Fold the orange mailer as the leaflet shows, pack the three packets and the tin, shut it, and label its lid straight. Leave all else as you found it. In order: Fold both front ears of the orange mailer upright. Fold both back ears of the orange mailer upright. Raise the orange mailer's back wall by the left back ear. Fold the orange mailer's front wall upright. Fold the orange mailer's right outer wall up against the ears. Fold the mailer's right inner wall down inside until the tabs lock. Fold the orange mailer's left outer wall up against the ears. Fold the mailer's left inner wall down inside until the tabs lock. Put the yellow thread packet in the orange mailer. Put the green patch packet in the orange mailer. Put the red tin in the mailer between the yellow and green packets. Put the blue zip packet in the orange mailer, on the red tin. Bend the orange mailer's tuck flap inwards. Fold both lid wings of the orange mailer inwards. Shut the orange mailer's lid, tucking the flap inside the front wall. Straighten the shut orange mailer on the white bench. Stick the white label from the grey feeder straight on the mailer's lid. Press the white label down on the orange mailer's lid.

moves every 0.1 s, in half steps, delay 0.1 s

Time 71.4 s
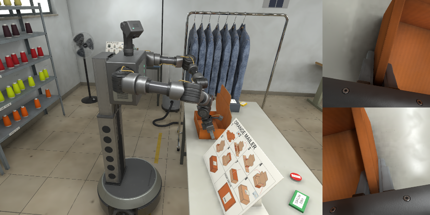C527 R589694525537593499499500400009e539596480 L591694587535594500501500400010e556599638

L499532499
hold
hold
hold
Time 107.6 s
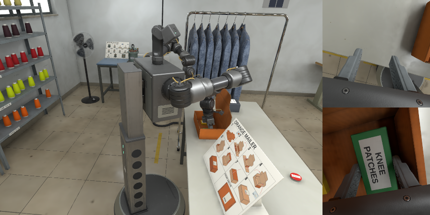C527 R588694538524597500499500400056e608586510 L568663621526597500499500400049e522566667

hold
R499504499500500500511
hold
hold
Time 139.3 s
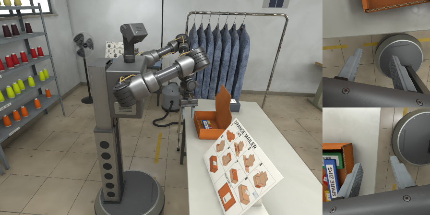C527 R545661533504598482403500475049e546557497 L545660589508600497466500406049e533561645

R500500497 B499501540
R500500497 B499501531
L501500499 B499502521
L501500496 B499502512
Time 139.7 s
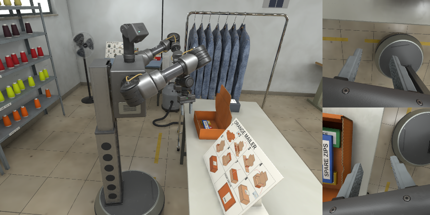C527 R544661544506598483406500465049e549557505 L538660599508600498476500403049e523561652

R501500496 L501500496500502500500
hold
hold
hold
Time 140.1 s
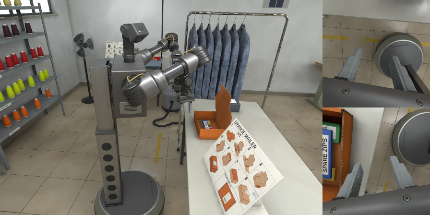C527 R544661545507598483407500463049e549557507 L536660601508600498477500403049e520561654

hold
R523478495504468501500 L528486500496514499500 B500500500
R547456488510438502500 L557472501492530494500
R558444485513424502500 L574464501489538494500
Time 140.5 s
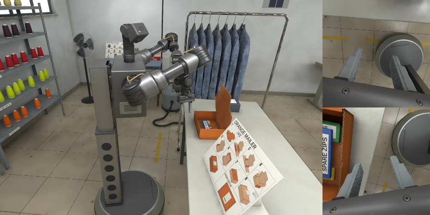C527 R546658545508599486413500451049e549553502 L540659601509600495471498404049e518561656

R555446485511424500500 L572464499487538493500
R555446485510424499500e495454432 L575464500487538493500
R555446485509422497500e492456432 L575466502489538491500
R555444485509420494500e491460431 L574466501489538491500
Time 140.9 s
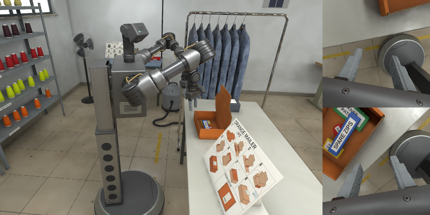C527 R558648542512599499449505414049e549544489 L555652601511598485447493416049e515561659

R558442485509418492500e490466429 L574464501489538491500
R562438484509414486500e487468426 L574462501490540493500
R567436482509410483500e485470425 L574464501489540494500
R570432482510406479500e485474422 L576464501487540493500
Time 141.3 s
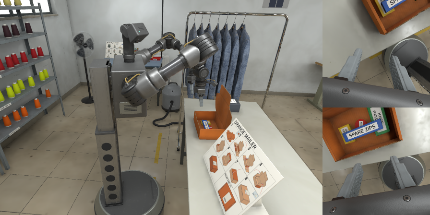C527 R569636539515598512504512401049e547538474 L569645602510596475426490433049e517560657

R571428481510402479500e485480422 L579464501487540493500
R568432481509406477500e487486432 L579466501487540490500
R565438481507414476500e488490445 L581468500487540490500
R557448484507426476500e493498456 L579474501487542490500
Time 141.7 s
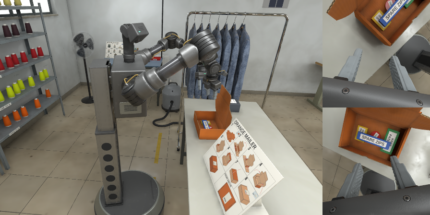C527 R583623536516594529565512425049e544535461 L585638602506593464410490457049e523559649

R551456486506434477500e502512459 L575482500489540491500
R553466485506434475500 L569496497487538490500
R560476484507430468500e512526463 L564510494489534489500
R562500484509428463500e519538465 L557524492487532487500
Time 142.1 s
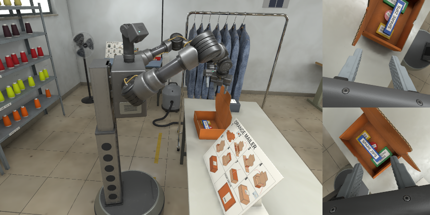C527 R594614533515590540593501463049e545537454 L599635602501589455402493484049e532562635

R557522487508434465500e526548469 L550528491489528489500
R538524491505458476500e520538480 L531522495494518491500
R516510496503482489500 L514510497499506496500
hold
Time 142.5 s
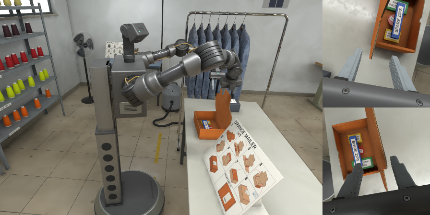C527 R604617530515586550599484498049e548544450 L607639600499587450400498500049e537569628

hold
hold
hold
hold
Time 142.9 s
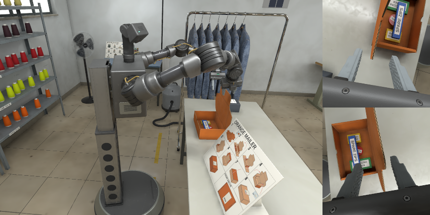C527 R603617531515585550598482500049e548544449 L607639600499587450400499500049e537569628

R503502500 L503502500
L501500501
L501500501
R500500500
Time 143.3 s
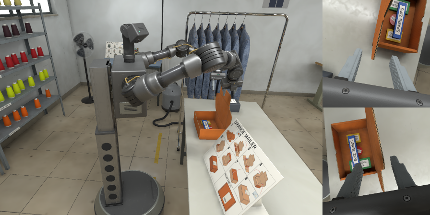C527 R604617530515585550598483500049e548545449 L608640601499587450400499500049e537570628

hold
hold
R503524514499500501492 L497524486500500500493
R507548530499500501476 L495548472500500500477
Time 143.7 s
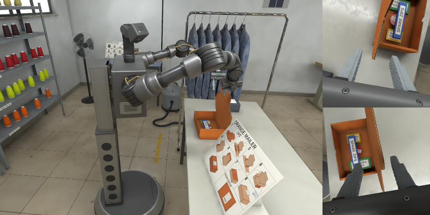C527 R604617530515585550598483500049e548545449 L608640601499587450400499500049e537570627

R508566540497500497500 L496564462
R511562537499502493468 L499562465497500500460
R504542524500502489500 L499540476499500499470
R497516508500500489500
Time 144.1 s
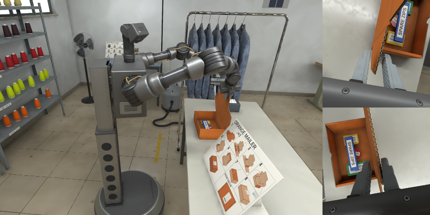C527 R606629538517585549598480499006e553551456 L607652594499586450400499500008e539576628

R494506500500500489500 L497500497
R496506501500500486500
R499510501500500472500 L503500497500500506500
R496512501501500455500e499510473 L504500496500500508500
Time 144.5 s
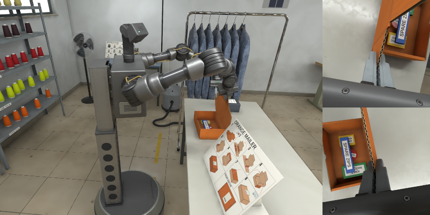C527 R605629538525583549596471500002e553550454 L607652593501586450400500500003e539577628

R493514501499500445500e503518475 L504500496500500508500
R493516501499500442500 L504500496500500508500
R496518501499500442500e517542486 L504500496500500508500
R497518503499500442500e523556489 L504500496500500508500
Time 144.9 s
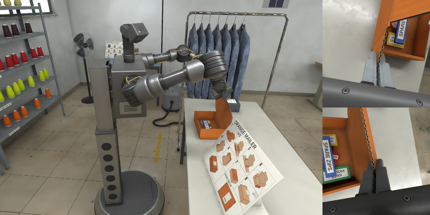C527 R603631538555568549578437500002e554554449 L608652593497586450400496500003e541579623

R500520503501498443500 L503500497500500508500
R500520503499498445500e527584490 L503500497500502508500
R500518503499500456500e523588483 L503500497500502508500
R500516503499500465500e517586480 L501500496
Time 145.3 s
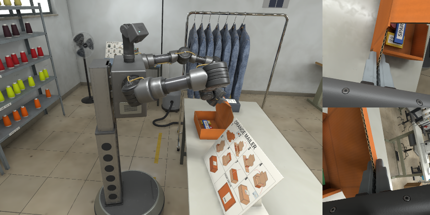C527 R603634538576542550548412500002e558569447 L610653594493586450400492500003e542582618

R501514504500498472500e512586478 L500500494500500506500
R500512503499500476516e510580485
R499508501500500492500 L497500494
R496502501500500508534 L494500497499502499500
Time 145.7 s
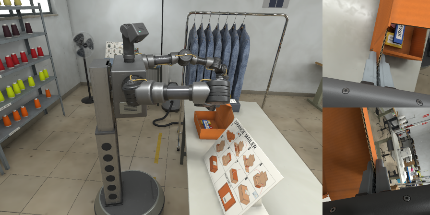C527 R603636538583526549530405500015e560583444 L610653593492586450400490499003e543583616

R489490497500498523500e492448497 L492502500499500496500
R482482493500498531500e489426503 L490502501499500496500
R480480488501500535500 L490500501499500496500
R478480474500502537505 L490500501499500493500
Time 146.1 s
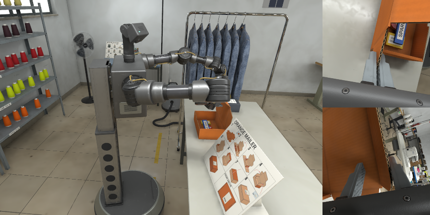C527 R600633538578538551544410500042e558572443 L609652593495587450400494500003e541580620

R472472446498502535500 L490500501499500493500
R471466425498502535500 L492500500499500493500
R481474421500502540500 L493500498
R498490429501500547500
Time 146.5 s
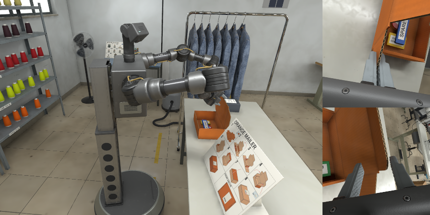C527 R595628527567556549564423500047e550560432 L607652593500587450400499500002e539577627

R516510439499500557500
R530522445501500564503e485496476
R536526451501500566500
R536528454501500566500
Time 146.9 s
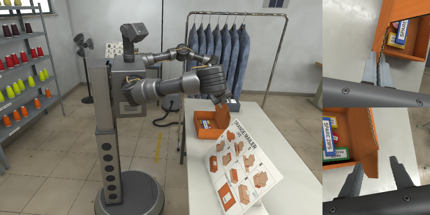C527 R598629516545574549586448499047e547559426 L607652593499587450400499500002e539577627

R536532457501500566500
R532538469501502561500
R523548500501502544500
R512546521501500524500
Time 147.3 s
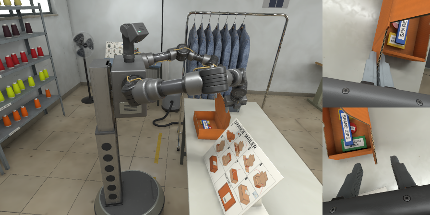C527 R606637507506587549600494498050e553564435 L607652593499587450400499500002e539576627

R504528521
hold
hold
hold
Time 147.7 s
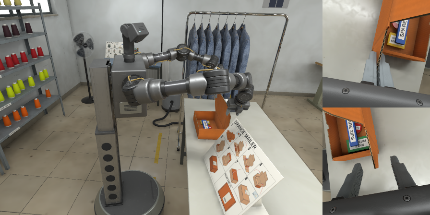C527 R607642511500587550600501499050e555566439 L607652593499587450400499500002e539577627

hold
R500500500
hold
R497498500 L499498501
hold
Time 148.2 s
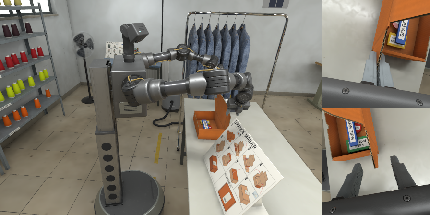C527 R607642510500587550600501499050e555566438 L607652593499587450400499500002e539576627

hold
L497498500
hold
R500502500500500500490
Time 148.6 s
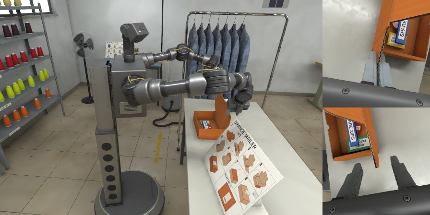C527 R607641511500587550600501499050e555566438 L607652593499587450400499500002e539576628

R496518510 L500498500
R493538521500500500474
R493552530
R497554531501500499465
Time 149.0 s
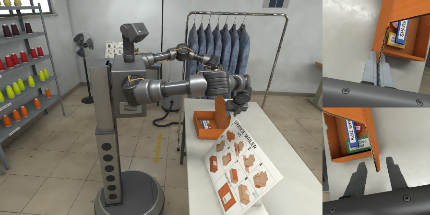C527 R606646513500587550600501499028e556568439 L607652593499587450400499500002e539576627

R498538524
hold
hold
hold
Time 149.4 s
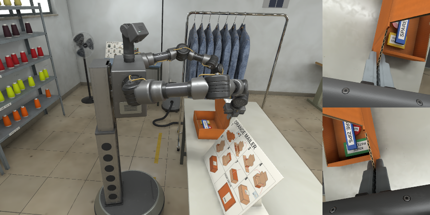C527 R606652516501586550600500498002e558573441 L607652593500587450400499500002e539576628

hold
R499506501499502501500 L499500499
R494506503499516501500 L494500497497488500500
R489506503500536500500 L489500497499470499500
R483506505500552500500 L483500494499452499500
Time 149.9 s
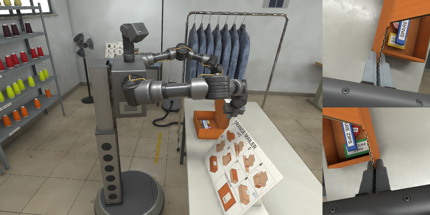C527 R605652517504587550600501492002e558573441 L606652594502587450400500494003e538576629

R482506507500562500500e490500476 L480500491497440500500
R481506510500566503500 L482500490496434501500
R483506511500566503500 L483500488496434501500
R484506513499566501500 L485500484497434500500
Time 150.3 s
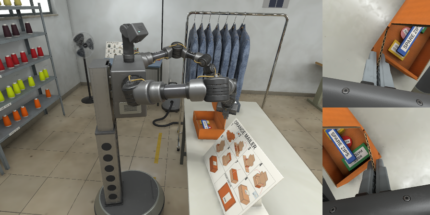C527 R601652518527586543585500447002e556573435 L602652592525587457413500451002e529576648

R484506515499566501500 L485500484497434500500
R486506517500566503500 L485500481499434501500
R487506518499566504500 L488500481499436501500
R490506518499566504500e517474592 L489500480499436501500
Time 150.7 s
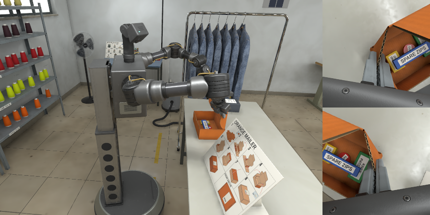C527 R598652521543586527553500415002e558570445 L599652590542587472444500417003e528577651

R493506518499566504500 L493500479499436501500
R496506518499564501500 L495500477499436501500
R497506517499562501500 L497500477499438501500
R498506516499556501500e497480603 L499502479499444501500
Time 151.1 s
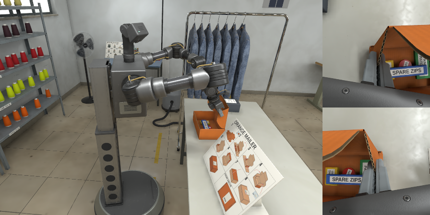C527 R597652524550586509517500401002e560567461 L598652586549586490480500402003e531576645

R500508514499550501500e492478595 L499502482499452501500
R491512508500532497500e489478569 L490506487497468497500
R479516504502516493500e490482544 L479510493497486491500
R467524498502504490500e493490530 L468518495496498490500
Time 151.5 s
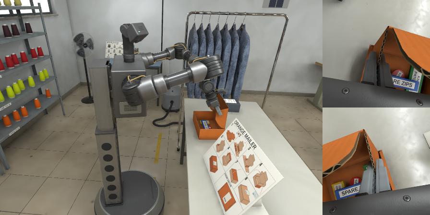C527 R595652527553584494488501401002e558561480 L596653584554584504509499400003e536575634

R462530498503500492500 L463524497496502493500
R459536498503500494500 L462530498494502494500
R459542498504500496500 L460538497493502496500
R460548500506500497500 L462544498492502497500
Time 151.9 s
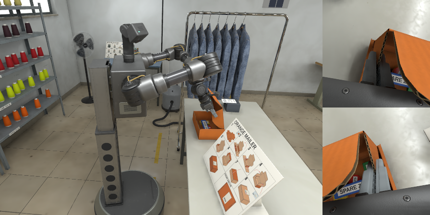C527 R588656527561579496489504401003e558562485 L589657584561579502508497400003e535579637

R463552500504500499500 L463550500493502498500
R467556501503498500500e502528531 L467554498492504500500
R470558501503498500500e498520538 L472558500492504500500
R477558500501498499500e495526547 L477558500490504498500
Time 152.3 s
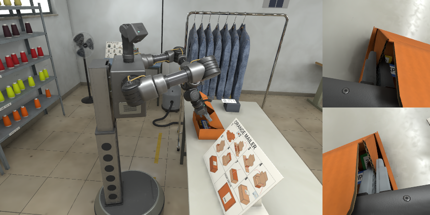C527 R581665527564576500491507401003e558567493 L582664584565576500506495400003e535586640

R483556500500498494500e498536544 L482558498492504497500
R492542500500500494500 L489544500493504498500
R499524499 L494528500
hold
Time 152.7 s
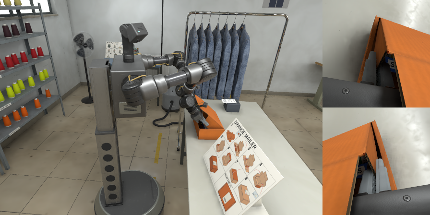C527 R578671528569573501492509401003e557572500 L580671584570572498505492400003e535592642

R503508497500500506500 L499512499
hold
hold
L503502500500500500500
